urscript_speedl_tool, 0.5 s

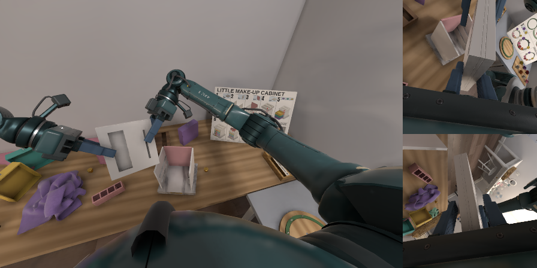R -171 297 294, -43 52 -74, 59 -46 -67, 46. L -250 289 231, 72 67 18, 59 -46 -67, 24. Base. Head -15 44. Camera 587, 0 69 72, 100 0 0

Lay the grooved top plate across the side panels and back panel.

speedl(in_tool([0.032, 0.019, -0.149, 0.07, 0.19, -0.16]), a=5) # right
rq_move(149) # right
speedl(in_tool([0.000, 0.000, 0.000, 0.00, 0.00, 0.00]), a=5) # left
rq_move(254) # left
set_base([0.000, 0.000, 0.000])
set_head([0.00, 0.00])
